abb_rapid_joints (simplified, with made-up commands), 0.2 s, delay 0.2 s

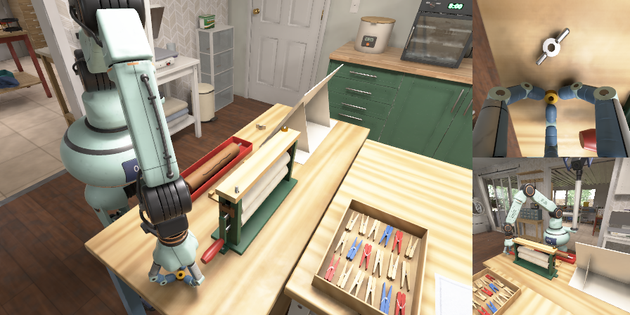R joints 24 48 100 4 28 -88, 461 -209 3, 0 0 -100, 49 87 0, 25, tips 0 -19 132, 18 10 133, -18 10 133. Torso joints 315. Base. Camera 754 -429 598, -45 68 -58, 83 56 2
MoveAbsJ [23.8,48.1,99.8,4.0,28.1,-87.7], v10, fine, tool0;
g_MoveTo 24.7;
Set_thumb [0.0,-19.4,132.5];
Set_index [17.9,10.2,132.9];
Set_middle [-18.3,10.3,132.8];
Set_torso [315.0];
Set_base [0.0,0.0,0.0];

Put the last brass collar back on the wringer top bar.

MoveAbsJ [23.7,48.5,99.6,4.1,27.7,-87.8], v10, fine, tool0;
g_MoveTo 13.6;
Set_thumb [0.0,-16.8,132.6];
Set_index [11.7,6.5,132.9];
Set_middle [-12.0,7.2,132.8];
Set_base [-0.2,-0.1,0.0];
